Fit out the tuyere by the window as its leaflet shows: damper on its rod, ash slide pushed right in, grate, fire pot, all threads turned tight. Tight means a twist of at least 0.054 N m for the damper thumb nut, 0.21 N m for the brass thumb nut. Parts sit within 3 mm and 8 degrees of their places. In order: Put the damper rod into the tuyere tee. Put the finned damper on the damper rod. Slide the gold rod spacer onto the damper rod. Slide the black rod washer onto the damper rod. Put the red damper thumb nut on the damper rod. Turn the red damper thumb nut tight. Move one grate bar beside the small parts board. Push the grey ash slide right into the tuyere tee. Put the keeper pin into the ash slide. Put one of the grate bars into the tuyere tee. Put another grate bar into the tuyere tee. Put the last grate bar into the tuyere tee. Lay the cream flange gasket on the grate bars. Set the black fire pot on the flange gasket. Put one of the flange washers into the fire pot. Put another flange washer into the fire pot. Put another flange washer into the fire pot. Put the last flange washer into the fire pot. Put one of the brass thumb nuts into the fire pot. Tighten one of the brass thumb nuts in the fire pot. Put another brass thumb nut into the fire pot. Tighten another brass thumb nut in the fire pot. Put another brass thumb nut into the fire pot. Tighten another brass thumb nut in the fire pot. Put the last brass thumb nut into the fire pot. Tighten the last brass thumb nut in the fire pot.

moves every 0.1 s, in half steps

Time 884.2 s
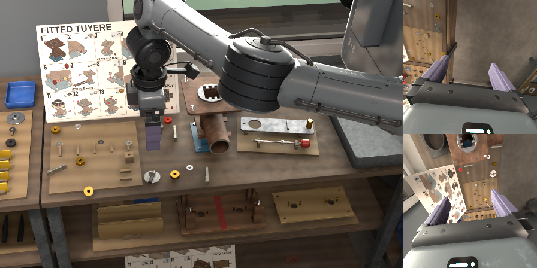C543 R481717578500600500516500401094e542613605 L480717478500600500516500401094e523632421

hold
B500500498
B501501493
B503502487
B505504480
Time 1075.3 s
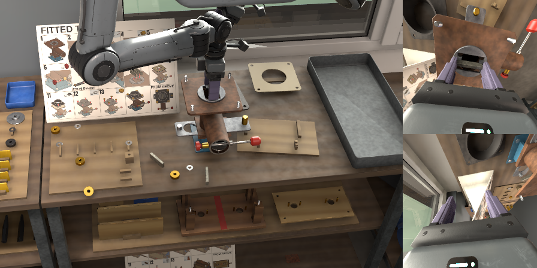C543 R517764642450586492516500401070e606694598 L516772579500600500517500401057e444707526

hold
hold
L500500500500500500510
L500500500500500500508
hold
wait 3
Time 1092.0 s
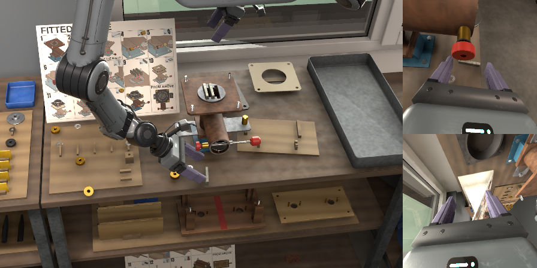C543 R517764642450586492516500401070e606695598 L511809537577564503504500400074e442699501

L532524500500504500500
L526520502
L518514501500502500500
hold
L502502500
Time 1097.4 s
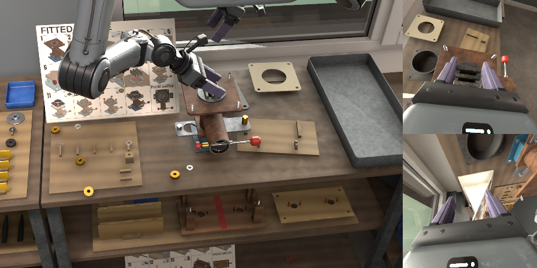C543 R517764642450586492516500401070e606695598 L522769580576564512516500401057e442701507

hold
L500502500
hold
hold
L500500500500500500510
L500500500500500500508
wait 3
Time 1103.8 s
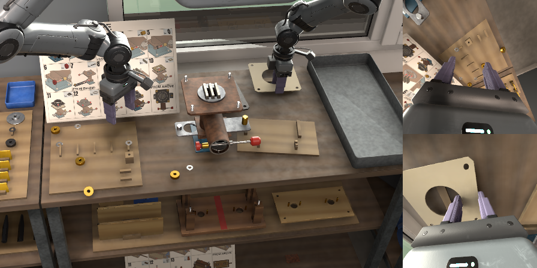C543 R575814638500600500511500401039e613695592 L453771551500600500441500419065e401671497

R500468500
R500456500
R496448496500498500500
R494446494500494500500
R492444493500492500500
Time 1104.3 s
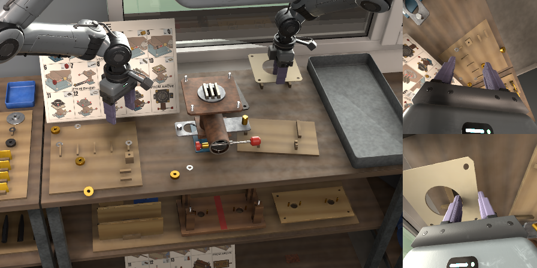C543 R574802637500600500513500401039e621692591 L453771551500600500441500419065e401671497

R491436491500490500500
R487424487500488500500
R485412485500486500500
R483404485498486500500
R483400485498484500500
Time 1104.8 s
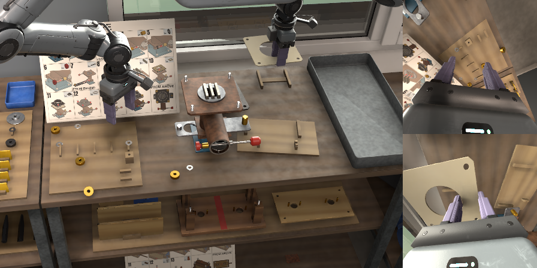C543 R570779633500600500525501403039e628687590 L453771551500600500441500419065e401671497

R481400483500482500500e518466535
R479402479500478500500e518448555
R478402474498474500500e514436569
R474412468498470500500e507424579
R474426462498466500500e499422578
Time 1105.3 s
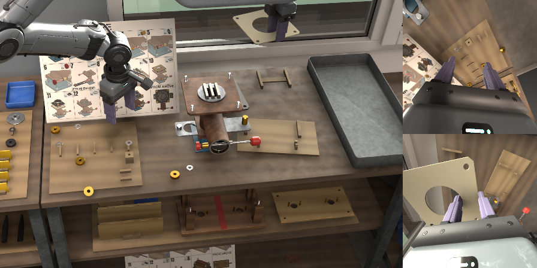C543 R564753626499600501546501411039e633672605 L453771551500600500441500419065e401671497

R477446458498464500500e490438561
R479462459498464498500e483456549
R477478460498464500500e477468541
R478490463498464500500e476474534
R481500461498464500500e472480532
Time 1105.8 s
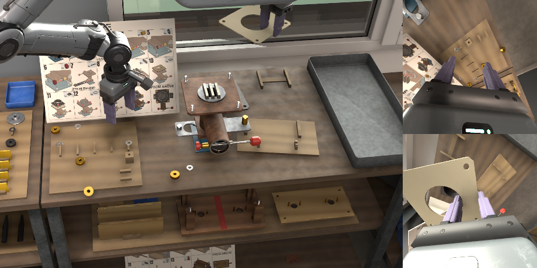C543 R558743615500600500574500432039e629660619 L453771551500600500441500419065e401671497

R479508461500464500500e470482532
R479510461500464500500e466486532
R481510461500464500500e462482534
R481510461500464500500e456482535
R481510461500464502500e452482531
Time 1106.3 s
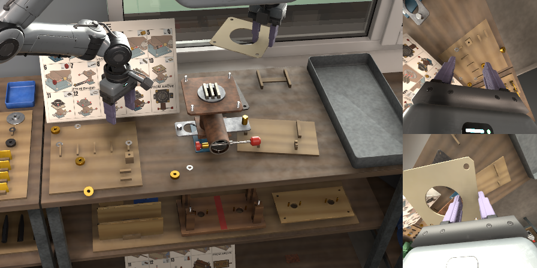C543 R552746604500600500593500462039e618655628 L453771551500600500441500419065e401671497

R481510461500466502500e450488527
R483512461500466500500e455504517
R485516461500464500500e459518507
R487520459500464500500
R491530457500464500500
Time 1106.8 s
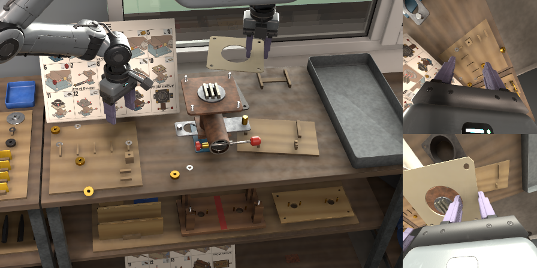C543 R547750593500600500600500496039e605657632 L453772551500600500441500419065e401671497

R495540456498466500500
R500554462500476502500e502546474
R504562472500486502500e512546469
R495546484e499532480
R482522493e485518491
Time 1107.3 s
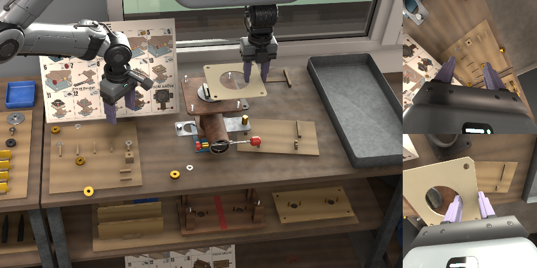C543 R546764584500600499599500516039e602668627 L453772551500600500441500419065e401671497

R484506499
hold
hold
hold
hold
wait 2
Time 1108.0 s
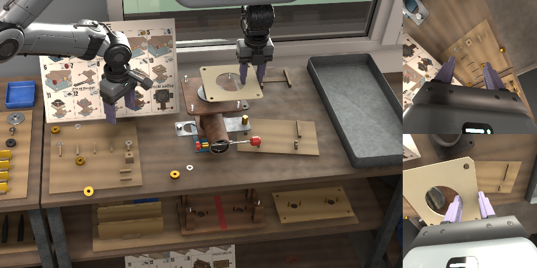C543 R544765584500600499599500516039e601669627 L453771551500600500441500419065e401671497

R488500497
R472502494
R454504493502500500500
R444504492
R454510493
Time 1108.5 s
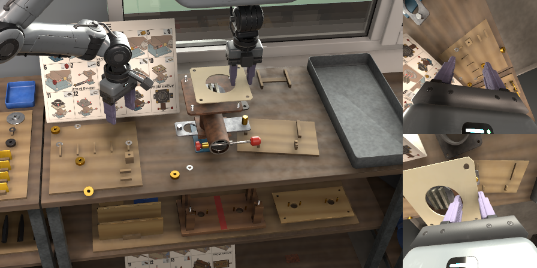C543 R535766583500600500599500515039e591673627 L453771551500600500441500419065e401671497

R470514494
R484514497
R494512500
R500512500
R502512498
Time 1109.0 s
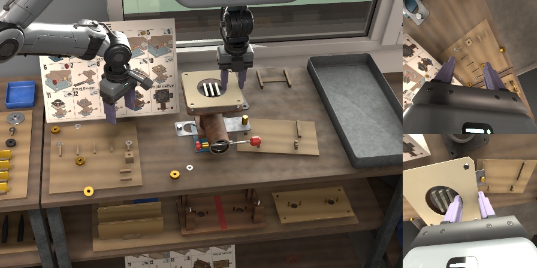C543 R531770582500600500599500515039e587676625 L453771551500600500441500419065e401671497

R500512500
R500514500
R500510500
hold
hold
R502500500500500500510
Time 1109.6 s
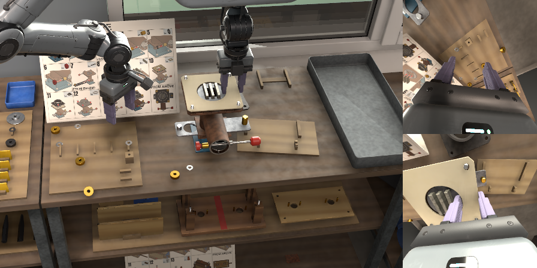C543 R531773582500600500599500515039e587677625 L453771551500600500441500419065e401671497

R500500500500500500508
hold
hold
hold
hold
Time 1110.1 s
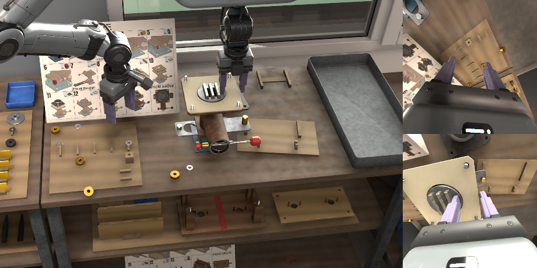C543 R531773582500600500599500516047e587677625 L453771551500600500441500419065e401671497

hold
hold
R502484500
R504470502500502500500
R509474509498514500500
R517484515496528498495
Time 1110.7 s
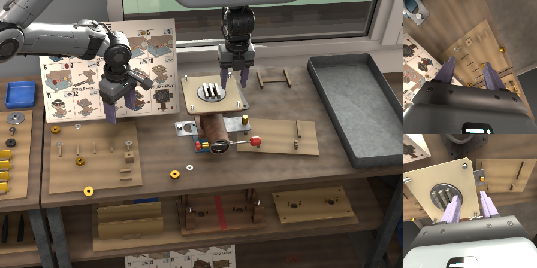C543 R532768583500600500599500511047e589675626 L453771551500600500441500419065e401671497

R523494520496534498500
R525502520496536498490
R527506520496538498500
R525506520496538498487
R525508520496536500500
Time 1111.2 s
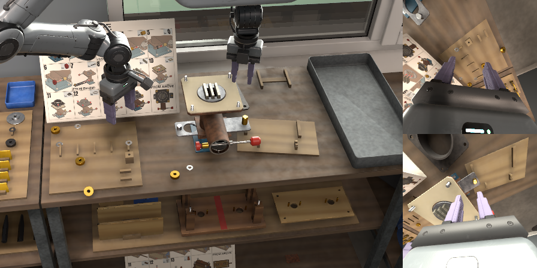C543 R539768588501600495597498476034e600673625 L453771551500600500441500419065e401671497

R523508522496536500496e538490496
R525508522496536498500
R525508522496536498497
R527508520496538498500
R525508522496538500500
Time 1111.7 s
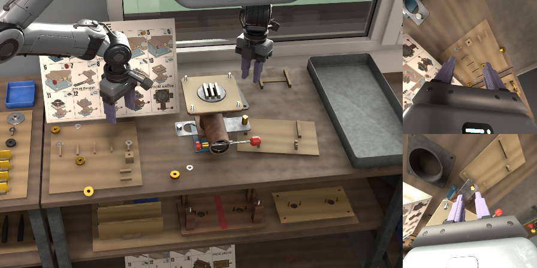C543 R546770594500600491582495443027e611671622 L453771551500600500441500419065e401671497

R523510522496536500500
R523510522494536498500
R521510521494536498500
R519510523496538500497
R515510523496538500500
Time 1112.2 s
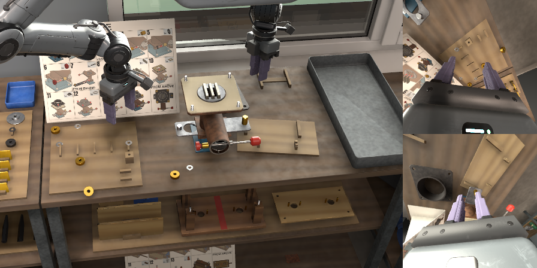C543 R552773600497599487557491418027e620670618 L453771551500600500441500419065e401671497

R511512523496536498500
R506516524496536498500
R502516524496538498500e504500496
R500518524496538498500
R496520526496536500500
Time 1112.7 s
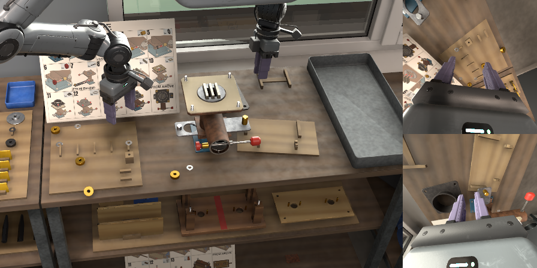C543 R554777607494599485524486404024e622670616 L453771551500600500441500419065e401671497

R492520526496536500500
R490520527496536498500
R484522527496538498500
R482524527496538498500
R482524529496536500500
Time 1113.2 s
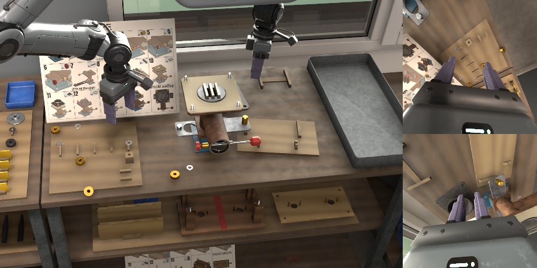C543 R551784614490598483488482402024e619675615 L453771551500600500441500419065e401671497

R480524529496536500500
R482524529496538498500
R480526529496538498500
R482526527496536498500
R482524529496536498500e476512500
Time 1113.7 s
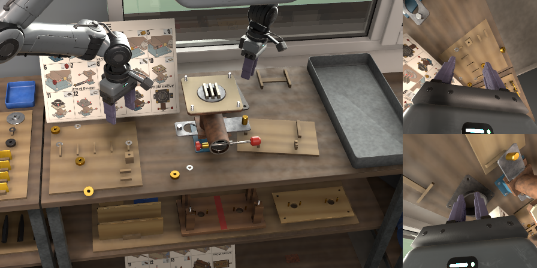C543 R545791622485598484454479414024e613680613 L453771551500600500441500419065e401671497

R482524529498536500500
R480524531498538500500
R480528527496538498500
R480528529496536498500
R482530525496534498500
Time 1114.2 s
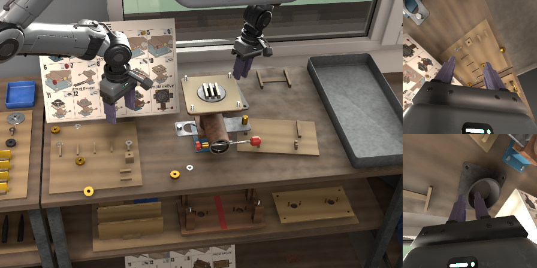C543 R540798630481597486427477436024e605685612 L453771551500600500441500419065e401671497

R485532521496530500500
R485530511498518500500
R492526503500508500500
R496516502
hold
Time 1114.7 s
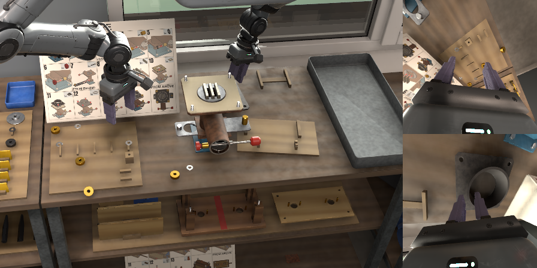C543 R537805633479597487418476449024e598689611 L453771551500600500441500419065e401671497

hold
hold
hold
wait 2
R498512498
R496524498500500498500
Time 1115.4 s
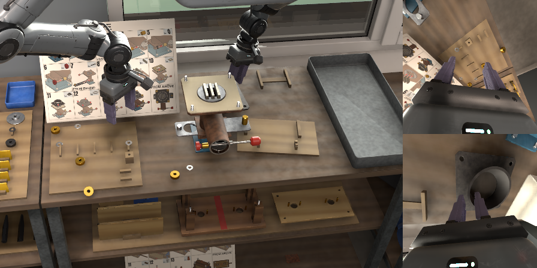C543 R537807633480597487418476449024e597689611 L453771551500600500441500419065e401671497

R492534495
R492538497502502500500
R494532498
R498522498
R498510500
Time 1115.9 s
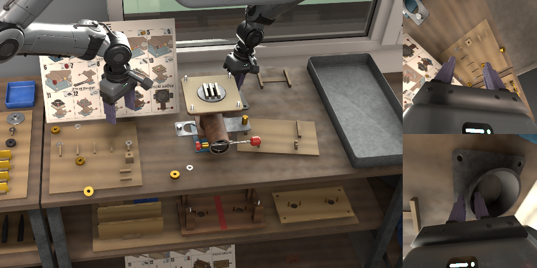C543 R536815633480597488417477449024e588692608 L453771551500600500441500419065e401671497

hold
hold
R500500502500500498476
hold
hold
hold
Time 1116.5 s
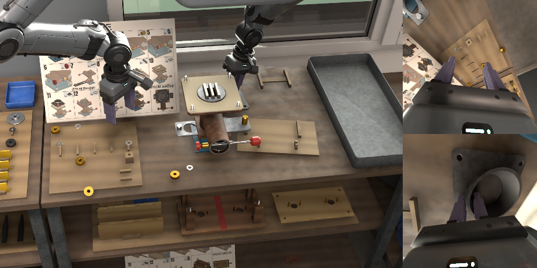C543 R535815633481597488417477449014e587692608 L453771551500600500441500419065e401671497

hold
hold
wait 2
R500484500
R502468500
R504452504500500502500e549480515
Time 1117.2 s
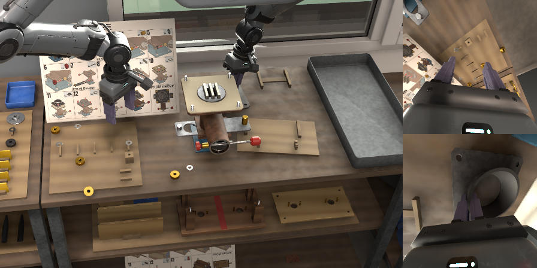C543 R536813632482598488417478449010e591692609 L453771551500600500441500419065e401671497

R508442505
R510436505
R518428505498502504500
R528416506498504504500
R536404508498504504500
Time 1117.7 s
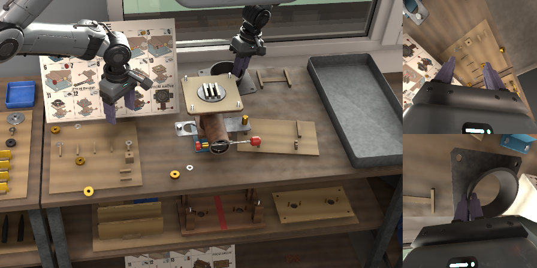C543 R540797633482598489416478450010e608685611 L453771551500600500441500419065e401671497

R540400509498504504500e574454507
R540398505498504504500e570452505
R540398495498504502500e570452497
R535404478498504504500e567456490
R521424447498504504500e559466480
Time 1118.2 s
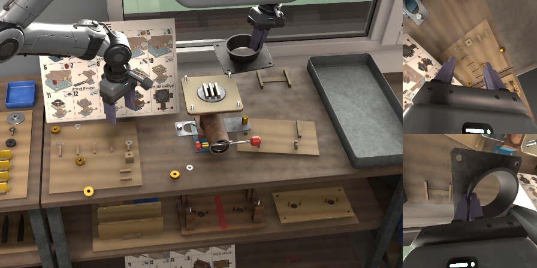C543 R551771633481598490414479454010e627672611 L453771551500600500441500419065e401671497

R507446420498504504500e546482473
R490474401498502504500e528498472
R479496396e512514473
R471500396498502504500e504520474
R469494398498504504500e500522476
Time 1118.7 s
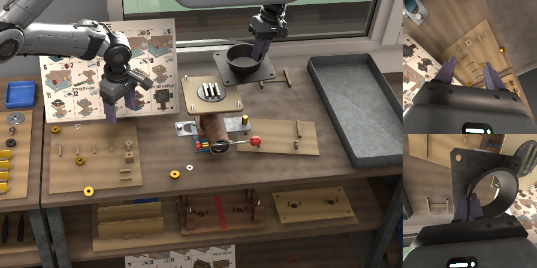C543 R549763606481598491412479457010e633673603 L453771551500600500441500419065e401671497

R466486412496506506500e495522480
R465482428493508508500e487522483
R467490456e482518493
R473498478e482514497
R484500495e490506499
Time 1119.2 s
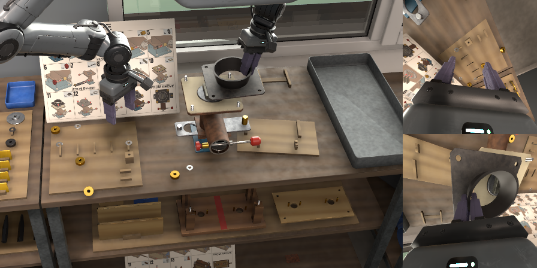C543 R540762590479597490411477461010e629680600 L453771551500600500441500419065e401671497

Re498500500
hold
hold
hold
R500492500
hold
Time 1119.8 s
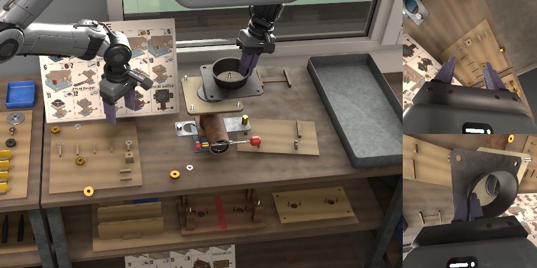C543 R540762589479597490411477461010e629680600 L453771551500600500441500419065e401671497

hold
R498494500500502504500
hold
hold
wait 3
R498492502
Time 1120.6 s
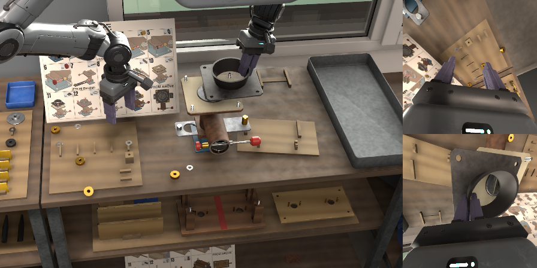C543 R540762589478597491411477462010e629680600 L453771551500600500441500419065e401671497

hold
hold
hold
R488494495498498506500
R477496490
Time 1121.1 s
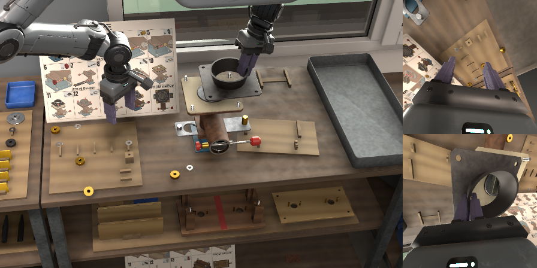C543 R539762589478597491411476461010e628681600 L453771551500600500441500419065e401671497

R469498486497500508500
R465498486495500508500
R465498484495500508500
R463498486497500508500
R471498486497498508500
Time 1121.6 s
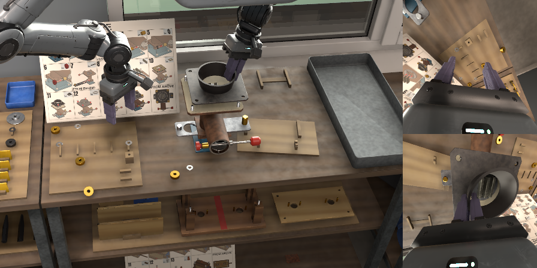C543 R529764585474596489412472461010e622686600 L453771551500600500441500419065e401671497

R476494492
R488492497498500506500
hold
hold
hold
hold
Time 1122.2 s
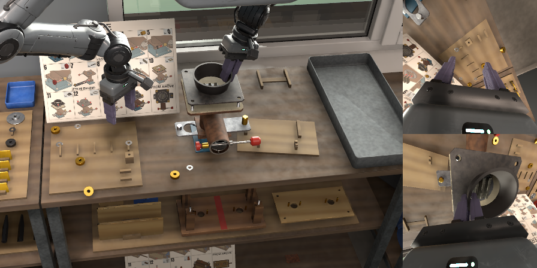C543 R526764584472595489413470461010e620687599 L453771551500600500441500419065e401671497

hold
hold
R500500498e498496502
R500506498e496498500
R500506500e498498496
R500504502e500498496
